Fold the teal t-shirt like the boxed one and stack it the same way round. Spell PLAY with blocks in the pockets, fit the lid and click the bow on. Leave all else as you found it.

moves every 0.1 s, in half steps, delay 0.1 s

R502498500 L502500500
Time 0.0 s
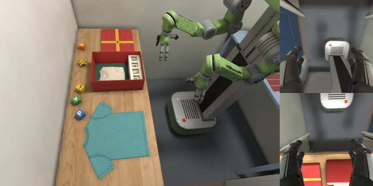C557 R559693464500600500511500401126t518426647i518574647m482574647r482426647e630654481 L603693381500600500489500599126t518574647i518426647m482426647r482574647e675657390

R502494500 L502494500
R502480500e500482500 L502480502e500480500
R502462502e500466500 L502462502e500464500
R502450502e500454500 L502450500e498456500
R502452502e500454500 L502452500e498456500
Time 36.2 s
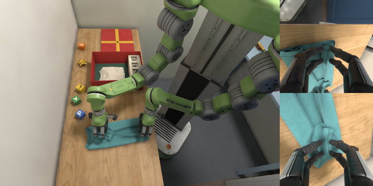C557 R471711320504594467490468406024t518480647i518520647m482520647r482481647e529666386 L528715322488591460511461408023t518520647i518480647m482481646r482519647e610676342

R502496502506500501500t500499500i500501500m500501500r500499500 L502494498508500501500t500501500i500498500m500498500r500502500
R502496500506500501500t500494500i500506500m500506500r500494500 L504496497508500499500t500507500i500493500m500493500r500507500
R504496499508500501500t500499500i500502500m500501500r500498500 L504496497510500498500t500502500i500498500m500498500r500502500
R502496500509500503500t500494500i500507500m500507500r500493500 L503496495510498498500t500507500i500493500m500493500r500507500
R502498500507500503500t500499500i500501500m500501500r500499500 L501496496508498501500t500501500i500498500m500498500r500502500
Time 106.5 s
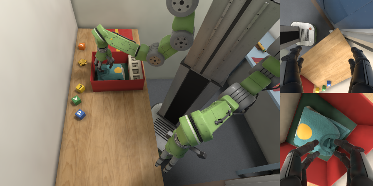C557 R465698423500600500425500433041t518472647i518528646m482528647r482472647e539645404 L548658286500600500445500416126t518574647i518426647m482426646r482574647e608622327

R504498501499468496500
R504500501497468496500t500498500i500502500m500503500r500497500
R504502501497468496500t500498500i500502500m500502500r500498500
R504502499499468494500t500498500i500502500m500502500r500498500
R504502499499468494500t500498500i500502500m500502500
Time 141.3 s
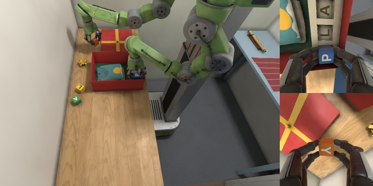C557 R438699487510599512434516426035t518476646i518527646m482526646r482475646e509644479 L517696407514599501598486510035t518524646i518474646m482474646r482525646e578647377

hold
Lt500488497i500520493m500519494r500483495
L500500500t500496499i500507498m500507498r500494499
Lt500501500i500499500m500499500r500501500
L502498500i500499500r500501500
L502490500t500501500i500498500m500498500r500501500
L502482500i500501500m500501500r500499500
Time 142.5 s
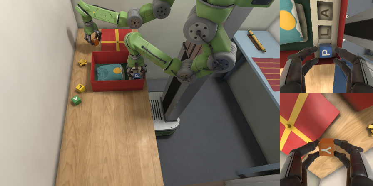C557 R439699487510599512434516426035t518476646i518527646m482526646r482475646e509644479 L516689407514599501598486510045t518530646i518469647m482469646r482529646e577644377

L500492500r500503500
Lt500501500
hold
R504498499500502500500
R512492498500504500500 L495496493500502502500
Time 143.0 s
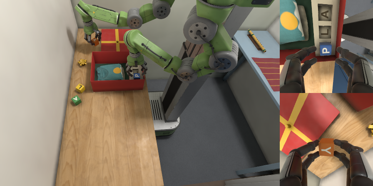C557 R439699487510599512434516426035t518476646i518527646m482526646r482475646e509644479 L516687407514599501598486510053t518534646i518466647m482466646r482534646e576642377

R522486496500508500500 L485492484
R533480492500512500500 L475488474501504504500
R541476491500516500500 L466488468501506504500
R549474489500518500500 L457488463499508504500
R553474488500518500500 L450492462499508504500
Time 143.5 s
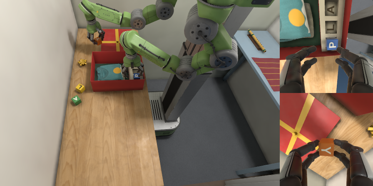C557 R446695485511599511427515434035t518476646i518527646m482526646r482475646e514645479 L509685402512599501599488506053t518535646i518466647m482466646r482535646e574640379

R553476488500516498500 L447494463499512506500
R548476487500516498500 L445498463499514508500
R548478487500514498500 L443498466499516508500
R548480487500514498500 L443498466499516508500
R546480486500514498500 L443498468499516506500
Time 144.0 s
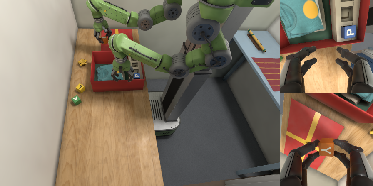C557 R459689482513599509418515444035t518476646i518527646m482526646r482475646e525645478 L494684392507600500600493494053t518535646i518466647m482466646r482535646e565640381

R546480486502514500500 L443498468499516506500
R546484486502514500500 L442498470499516508500
R548486483500514498500 L440498472499516508500
R548488483500514498500 L440498472501516508500
R547488481500514498500 L440500474501518508500
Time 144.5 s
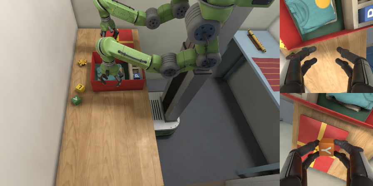C557 R471685478514599507412515456035t518476646i518527646m482526646r482475646e536641478 L478684384502600499598498480053t518535646i518466647m482466646r482535646e553640382

R549490479500514498500 L439502477501518508500
R551490477500512498500 L437504477501520508500
R552492474500512500500 L437506477503522508500
R552492470500512500500 L437508479503522508500
R552492470500512498500 L438510481503520508500
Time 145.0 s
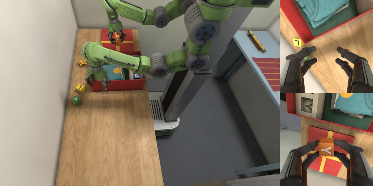C557 R483682472514599506407515466035t518476646i518527646m482526646r482475646e548638478 L461685378497600502593504463053t518535646i518466647m482466646r482535646e539640380

R551494468500514498500 L438514481503520508500
R549496469498514500500 L440516482503522508500
R549496469498512500500 L442518484503520508500
R550498464500512498500 L441520486503518506500
R550500461500512498500 L439526487501518506500
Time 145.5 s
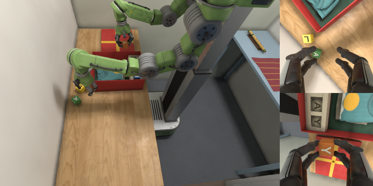C557 R496681463514599504404515477035t518476646i518527646m482526646r482475646e559636480 L444690373493600506584509446053t518535646i518466647m482466646r482535646e526639377

R550502461500510498500 L437534487501516506500e447478489
R549504459500510498500 L439542487501516506500e447476489
R544506462500510498500 L447544489501516506500
R539508469498510500500 L460546493501514506500
R531516478498508500500 L477542498501510504500
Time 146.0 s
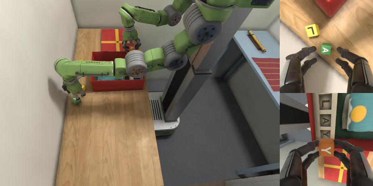C557 R508682453516599503402516487035t518476646i518527646m482526646r482475646e566637484 L428700370491599509574512434053t518535646i518466647m482466646r482535646e511633374

R522526488 L494536501499506504500
R513530494500502498500 L500528502
R508530499 L504520501
R504518499t500516495i500474490m500475491 L502510502
R502506500
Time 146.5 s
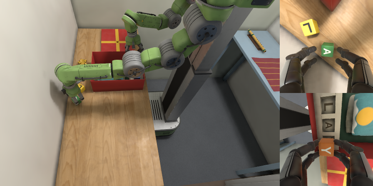C557 R512689450516599502402516490035t518476646i518527646m482526646r482475646e568643486 L426707370490599509572514432053t518535646i518466647m482466646r482535646e508634374

hold
L502498500
R502500502
R502504502 L502504500
R502506502 L502512502
R502508502 L502516502
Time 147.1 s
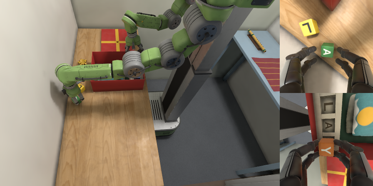C557 R512690450516599502402516490035t518476646i518526646m482526646r482475646e568644486 L426708370489599509572514432053t518535646i518466647m482466646r482535646e508634374

R502508502 L502514500
R502510502 L502514500
R502508500 L502514502
R502508502 L502516502
R502508502 L502514502
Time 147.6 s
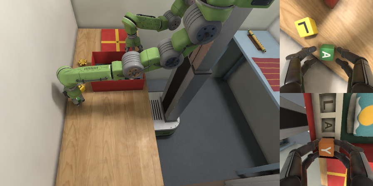C557 R512692450516599502402516490035t518476646i518526646m482526646r482475646e568646486 L426713370490599509572514432053t518535646i518466647m482466646r482535646e508635374

L502506500
hold
L502498500
hold
Lt500497500i500503500m500502500r500498500
R502502500 Lt500495500i500505500m500505500r500495500
R502506502e502500500
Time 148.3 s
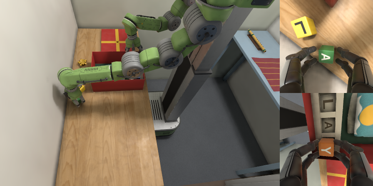C557 R512693451516599502402516490035t518476646i518526646m482526646r482475646e568647486 L426715370489599509572514432052t518534646i518466647m482466646r482534646e507635374

R502506502e502500500 Lt500495500i500505500m500505500r500495500
R502506502 Lt500495500i500505500m500504500r500496500
R502506500 Lt500495500i500505500m500504500r500496500
R502504500 Lt500495500i500505500m500504500r500496500
R502504500 Lt500501500i500500499m500504500r500496500
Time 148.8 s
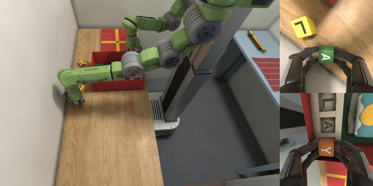C557 R512695451516599502402516490035t518476646i518526646m482526646r482475646e568648486 L426715370489599509572514432038t518527647i518473647m482472646r482528646e507635374

Lt500499500i500502500m500501500r500499500
Lt500492498i500512497m500510498r500490498
R502500502 Lt500484495i500521493m500519494r500481494
Lt500481493i500526490m500525491r500475491
hold
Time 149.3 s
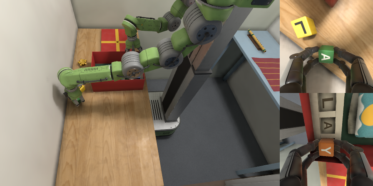C557 R512696451516599502402516489035t518476646i518526646m482526646r482475646e568648486 L426715370490599509572514432035t518525647i518474646m482474646r482526646e507635374

Li500525491
hold
Rt500512497i500480494m500481494r500517495
R500500500t500504499i500493499m500493499r500506499 L502494502
Rt500499500i500501500m500501500r500499500 L504488501
Rt500499500i500501500m500501500r500499500 L506482501
R502498500t500498500i500502500m500502500r500499500 L508478501500502500500
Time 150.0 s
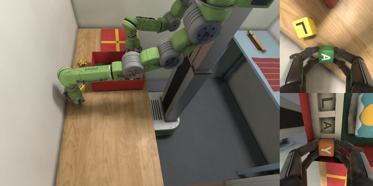C557 R512696451516599502402516490038t518474646i518528647m482528647r482474646e568648486 L426713370489599509572514432034t518525646i518475646m482475646r482525646e508635374

R502490500t500498500i500502500m500502500r500498500 L510472498502506500500
R502482500 L512466498500512500500
R500476500t500497500i500502500m500503500r500497500 L516466497500520500500
R500474500m500501500r500497500 L518470497500526498500
R500470500t500494500i500505500m500505500r500494500 L518474497500530498500
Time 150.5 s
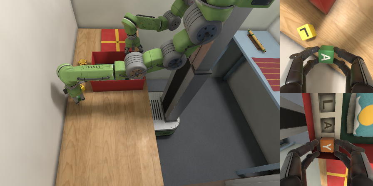C557 R511692451516599502402516490044t518471646i518530647m482531647r482471646e568646486 L429706370490599510564514424034t518525646i518475646m482475646r482525646e511635374

R500472500 L518480497500530500500
R498480500t500496500r500496500 L512486498500520500500
hold
hold
Rr500499500
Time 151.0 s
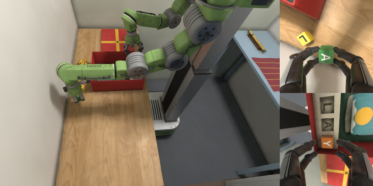C557 R511687450516599502402516490053t518465646i518535647m482535647r482466646e567642485 L432703369493599512550514414034t518525646i518475646m482475646r482525646e512635373

hold
hold
L504498501500506500500
R498498502500500502500 L506498499500512500500
R494496503 L506498499500516500500
R492494503500502502500t500501500i500498500m500498500r500501500 L508496499498520500500
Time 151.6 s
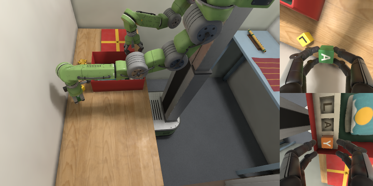C557 R511687451516599502402516490054t518465646i518535647m482535646r482465646e567642485 L432703369493599512546513412034t518525646i518475646m482475646r482525646e512634373

R491494504498502502500i500499500m500499500 L508496501498526500500
R489494506498502502500 L510496500498530500500
R487494506500502502500 L510494500500530500500
R487494506500502502500i500499500m500499500r500501500 L510494500500530500500
R487496506 L510494500498530500500
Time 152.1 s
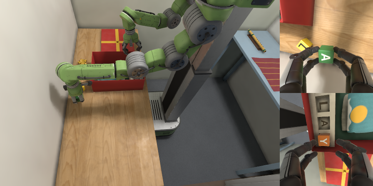C557 R507686452514599501401514491052t518466646i518534647m482534647r482466646e566642484 L434702369496599512525513404034t518525646i518475646m482475646r482525646e512634373

R485496509500502502500 L510494500498530498500
R485496509501502504500t500501500 L510492500498530498500
R485496509t500501500i500499500 L510490500498530500500
R486498511500502502500e493502497 L511492502498530500500e500486502
R486498511500504502500 L511492502500530500500
